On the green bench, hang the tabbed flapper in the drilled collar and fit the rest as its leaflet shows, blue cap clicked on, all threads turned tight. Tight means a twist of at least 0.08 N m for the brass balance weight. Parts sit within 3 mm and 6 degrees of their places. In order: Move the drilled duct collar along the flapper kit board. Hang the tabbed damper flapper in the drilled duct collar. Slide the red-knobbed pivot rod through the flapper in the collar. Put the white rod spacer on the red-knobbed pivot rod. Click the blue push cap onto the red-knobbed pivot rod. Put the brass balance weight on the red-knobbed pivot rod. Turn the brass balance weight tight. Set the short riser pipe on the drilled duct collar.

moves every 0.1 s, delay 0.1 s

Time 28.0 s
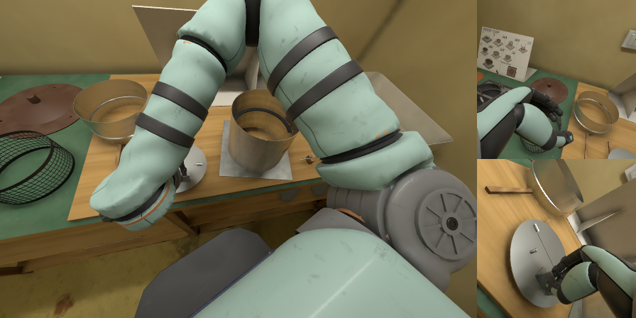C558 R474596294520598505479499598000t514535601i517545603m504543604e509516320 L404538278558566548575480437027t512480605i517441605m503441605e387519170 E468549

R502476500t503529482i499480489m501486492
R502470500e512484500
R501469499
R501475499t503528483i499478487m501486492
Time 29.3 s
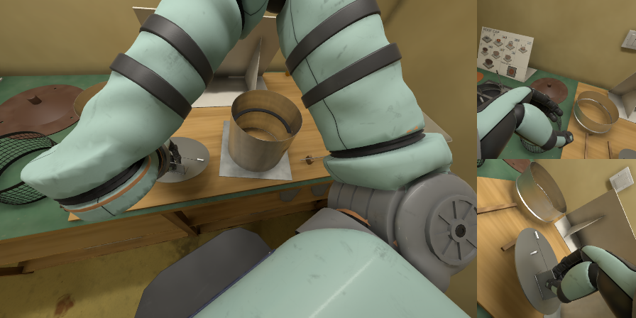C558 R473579294520598504483500599000t515536601i517546604m504542605e515506318 L403538279558566548575480437027t512480605i517441605m503441605e387519170 E468549

R494483498500517500500
R494480497501520500500
R494478497501522499500
R495478497500524499500
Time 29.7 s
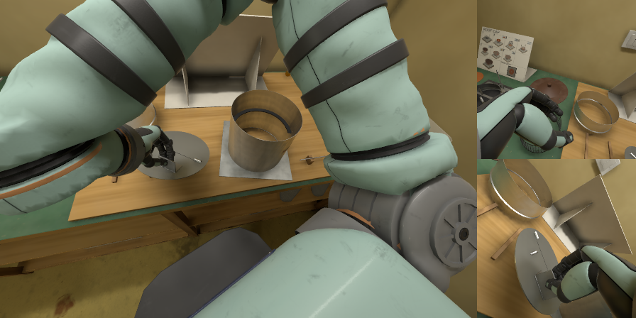C558 R471573293521598499508499600000t515536601i517546604m504542605e513503315 L403538279558566548575480437027t512480605i517441605m503441605e387519170 E468549

R497479498500524500500t500527484i499477486
R499480499501523500500
R500480499501523500500e497496493
R501481498500524500500e498496494
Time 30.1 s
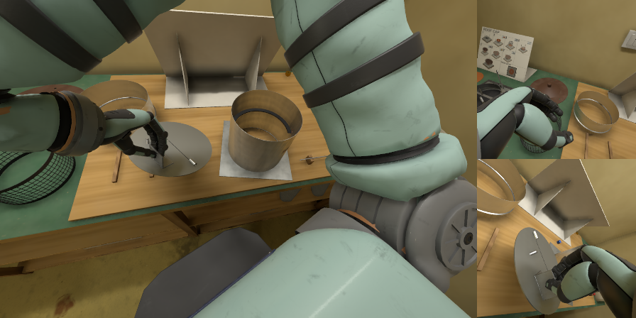C558 R469563292520598491547499588000t514536602i517546604m504542605e511499310 L404538279558566548575480437027t512480605i517441605m503441605e387519170 E468549

R502481499500524499500e500490490
R504481500501523499500e502485488
R506483500501523500500e504487491
R507483501500523500500e506489493
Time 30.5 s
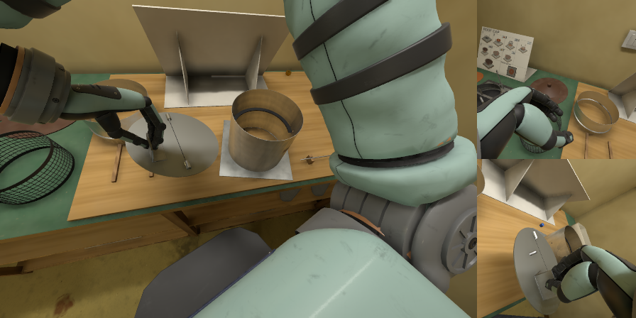C558 R470556291516598485573498569000t514536602i518546604m504542605e511495307 L404538278558566548575480437027t512480605i517441605m503441605e387519170 E468549

R508484502500523500500t500527484m501485490e507492496
R510485503500523499500e508494500
R512486504500524499500e510493501
R513487504500524500500e513496505
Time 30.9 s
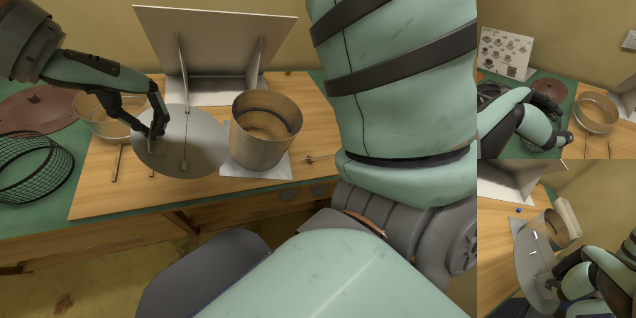C558 R473549293510597480594498534000t514536602i518546604m504542605e517490305 L404538278558566548575480437027t512480605i517441605m503441605e387519170 E468549

R514487504500523500500
R515488506500523499500
R517490507500523499500
R518491508500523499500
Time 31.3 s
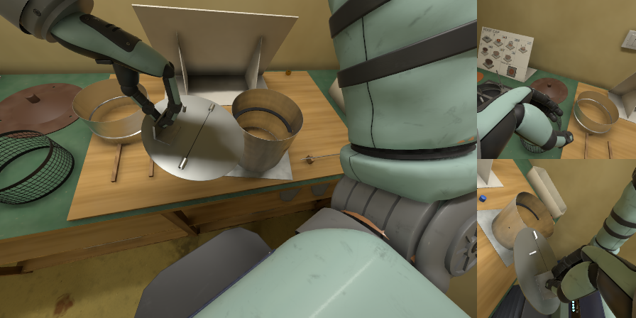C558 R478544295503597478600498503000t514536602i518546604m504542605e523490309 L404537278558566548575480437027t512480605i517441605m503441605e387519170 E468549

R519491510500523499500
R520493511500524499500
R522494512500524500500t499526485
R523495514499523500500
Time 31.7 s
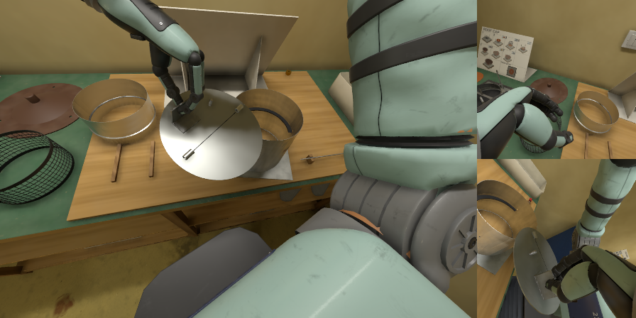C558 R486541299495597478594497467000t514536602i518546604m504542605e534492317 L404537278558566548575480437027t512480605i517441605m503441605e387519170 E468549

R524496516499523499500
R524497517500523499500
R525499519500523499500
R526500522500523499500e536508504
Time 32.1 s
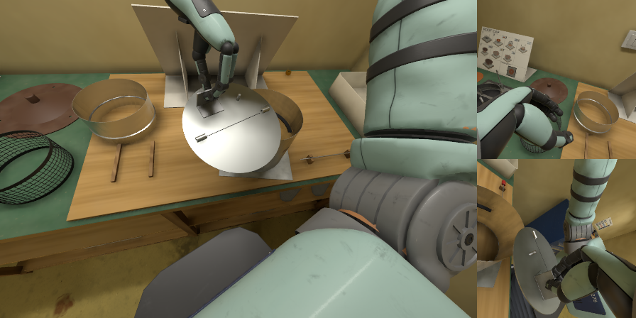C558 R495540307488597480577496436000t514536602i518546604m504542605e550496322 L404537278558566548575480437027t512480605i517441605m503441605e387519169 E468549

R527502525500523499500e535508501
R528504527499523499500e535511500
R527506530499523499500e532513500
R526506533500523499500
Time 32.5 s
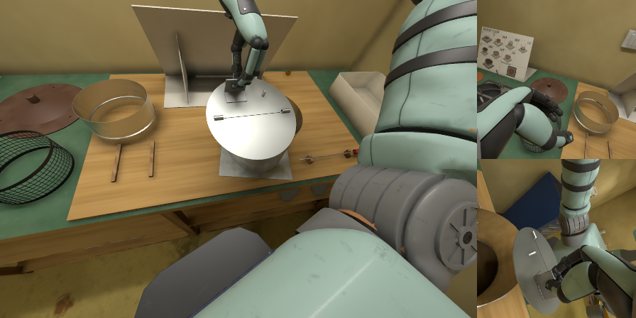C558 R507542319483597484550495413000t514536602i518546604m504542605e567501323 L404537278558566548575480437027t512480605i517441605m503441605e387519170 E468549

R526508534500522499500
R524509533500519499500
R520508529500515499500
R514505521501511499500
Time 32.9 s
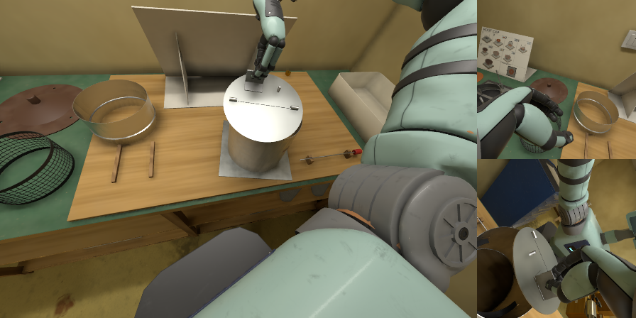C558 R517547334480597489520494402000t514536602i518546604m504542605e578507322 L403538278558566548575480437027t512480605i517441605m503441605e386519170 E468549

R508502512501507499500t499526485m501484489
R503501505
R501499500
hold
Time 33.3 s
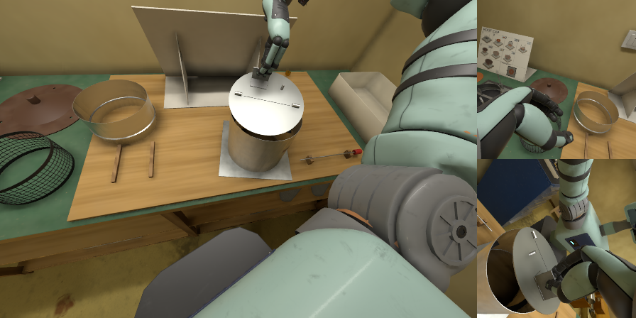C558 R520549339480598492512494401000t514535602i518546604m504542605e581509322 L403538278558566548575480437027t512480605i517441605m503441605e386519170 E468549

hold
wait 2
R499498499
R499498498
hold
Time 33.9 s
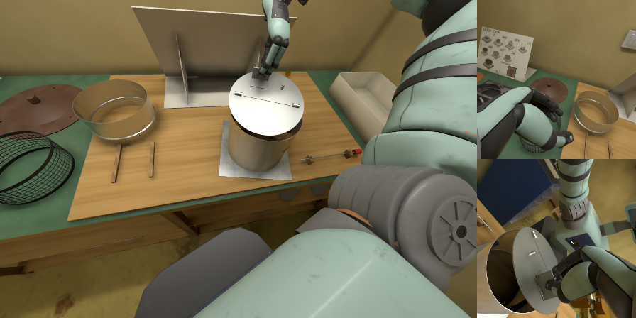C558 R520549339480598492512494401000t514535602i518546604m504542605e580509322 L403538278558566548575480437027t512480605i517441605m503441605e386519170 E468549

R500499499
hold
hold
Rt498525486
R501498498500498500500
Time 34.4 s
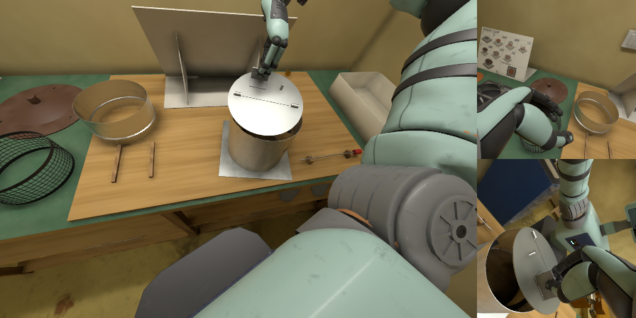C558 R520549339480598492512494401000t514535602i518546604m504542605e580509322 L403538278558566548575480437027t512480605i517441605m503441605e386519170 E468549

R502499498499497500500
R502499498499496500500
R501500498500494500500
R501500499500493501500
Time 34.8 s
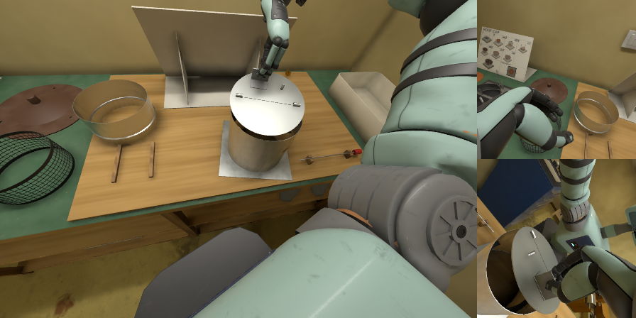C558 R520549339480598490516493401000t513535602i518545603m504542605e580509323 L403538278558566548575480437027t512480605i517441605m503441605e386519170 E468549

R502499499500494501500
R502499498500495500500
R502499498500496500500
R501499499500497500500
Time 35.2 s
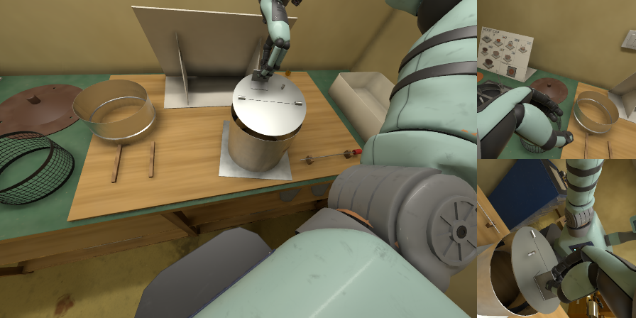C558 R520549338481597489525494403000t513535602i518545603m504542605e578508323 L403538278558566548575480437027t512480605i517441605m503441605e386519169 E468549

hold
hold
R501499498
R501499498501501500500
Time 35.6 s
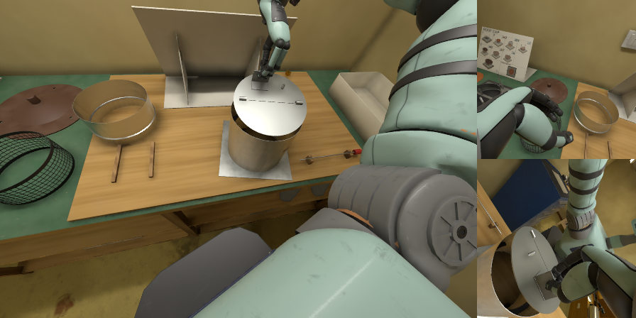C558 R520550339481597488527494404000t513535602i518545603m504542605e578508323 L403538278558566548575480437027t512480605i517441605m503441605e386519170 E468549

R501501498502502500500
R501504498501503500500
R501510498501502500500m501483488
R501514498501501500500
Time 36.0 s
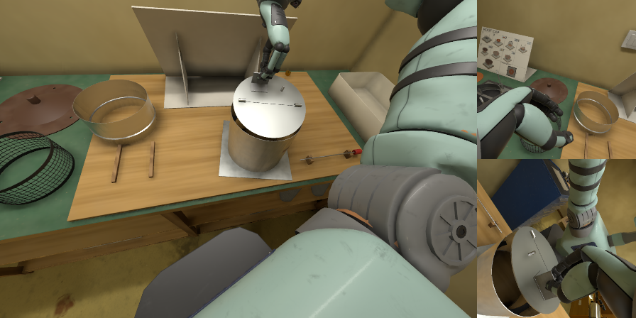C558 R521551338481598490525495403000t513535602i518545603m504542605e579509323 L403538278558566548575480437027t512480605i517441605m503441605e386519170 E468549

R501518499e501504501
R501520499e499504502
R501520499e499507504
R501519499e500506503
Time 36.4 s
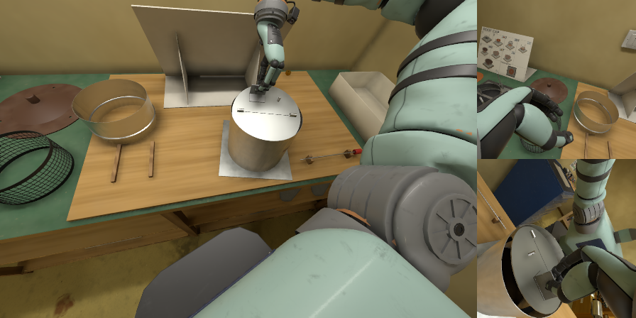C558 R521559338481598491524496403000t513535602i518545603m504542605e580511323 L404537278558566548575480437027t512480605i517441605m503441605e386519169 E468549

R501519499
R501518499
R501514499
R501511499500501501500
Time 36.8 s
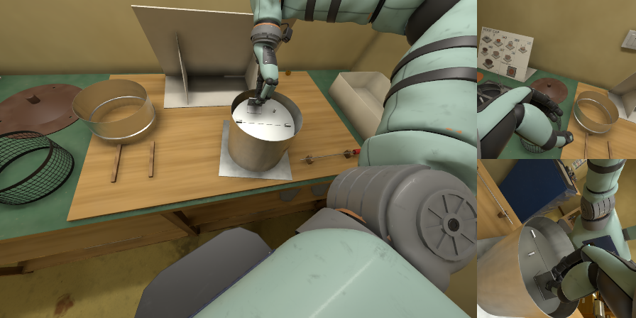C558 R521568338481598491524496403000t513535602i518545603m504542605e580514325 L403537278558566548575480437027t512480605i517441605m503441605e386519169 E468549

R500508500501502501500
R501506501501502501500
R501504501501503502500
R501504501501504503500
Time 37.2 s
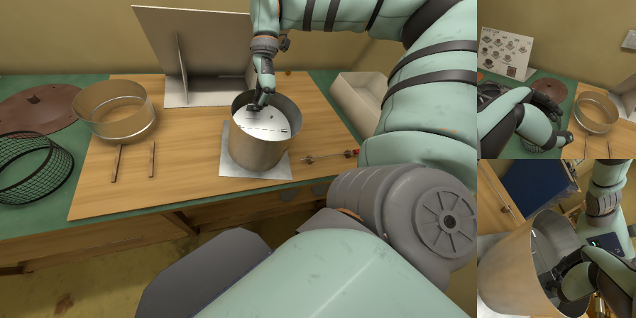C558 R521573339479597492521497402000t513535602i517545603m504542604e581516325 L403537278558566548575480437027t512480605i517441605m503441605e386519169 E468549

R501504501502504503500
R502503501502504502500
R501502501501503501500
R501501500
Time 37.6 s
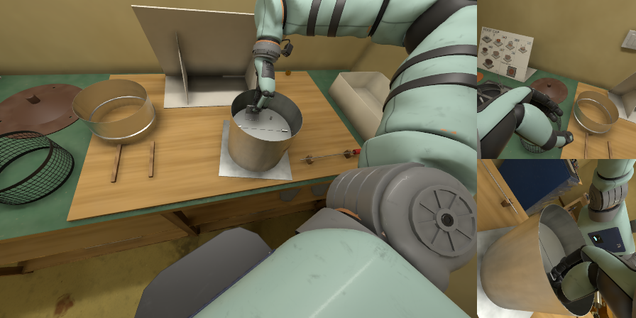C558 R521575339475597496516500401000t513534603i517544603m504541604e583517324 L403537278558566548575480437027t512480605i517441605m503441605e386519169 E468549

hold
R501500500500500501500t499528484
hold
hold
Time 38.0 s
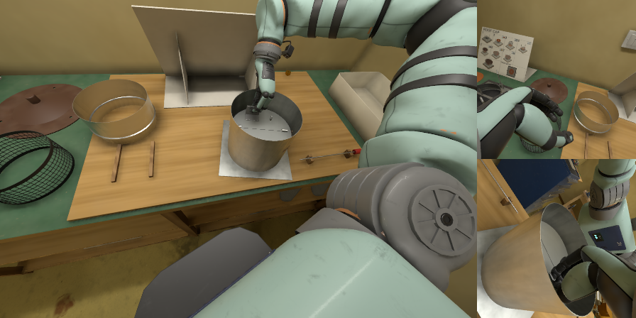C558 R521576340474597497515501401000t513533603i517543603m504541604e584517324 L403537278558566548575480437027t512480605i517441605m503441605e386519170 E468549

hold
Rt499522489i499484491m501488492
R500499500501500500500t499508497i500494497m500496497
Rt500499500i500501500m500501500
R501499500502500500500t500499500i500501500m500501500
R501499499504500500500t500498500i500502500m500502500
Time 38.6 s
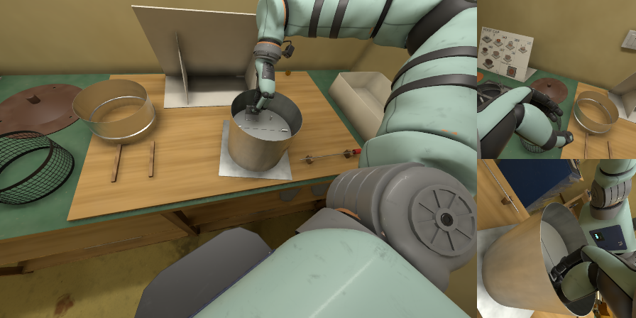C558 R521576340474597498515502401000t513532603i518545603m503543604e584517324 L403537278558566548575480437027t512480605i517441605m503441605e386519170 E468549

R500499499505500500500t500498500i500502500m500502500
R500499499505500500500t500497500i500503500m500503500
R501497498505500500500
R501495497505500500500i500501500
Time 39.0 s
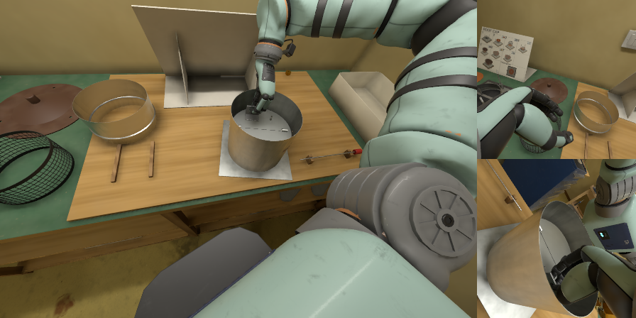C558 R521576340475597504515508401004t513530603i518547603m503545604e586516323 L403537278558566548575480437027t512480605i517441605m503441605e386519170 E468549

R501491497i500502501m500505500
R501486497502500500500t500499501
R500480497i500502502m500505501
R500475495500502500500t500499501i500502501
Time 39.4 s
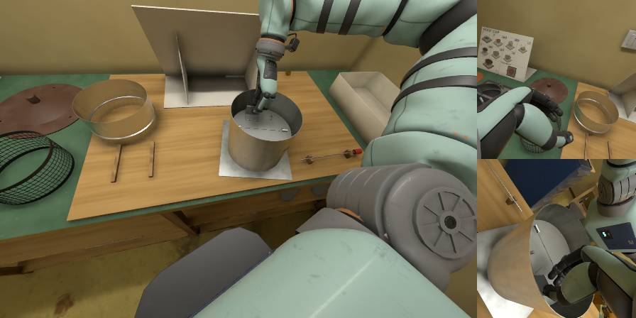C558 R521572339475596510515514402010t513528604i518550604m503550604e588515321 L403537278558566548575480437027t512480605i517441605m503441605e386519170 E468549

R501470495500505500500
R501469495500508500500t500499500
R500471495500510500500e503492494
R500475495499511500500
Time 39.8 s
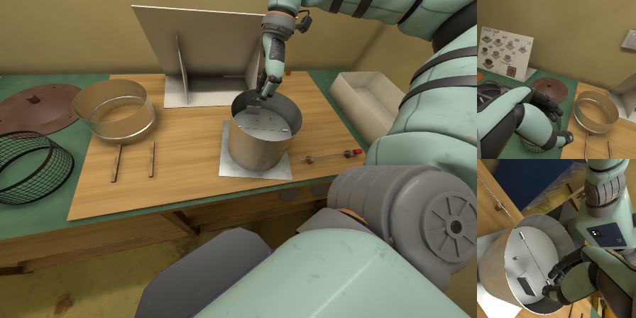C558 R521561338475596512507514401012t513527604i518551605m503552605e590513319 L403537278558566548575480437027t512480605i517441605m503441605e386519170 E468549

R500482496499509500500
R501489498500506500500
R501494499
hold
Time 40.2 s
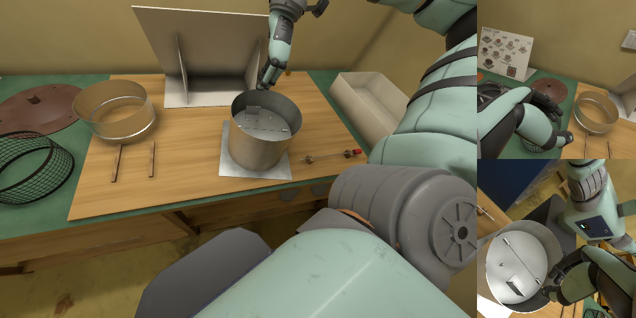C558 R521553337477596515494514401013t513526604i518552605m503552605e591512317 L403537278558566548575480437027t512480605i517441605m503441605e386519170 E468549

hold
hold
B500499494
B500497482
B499494470
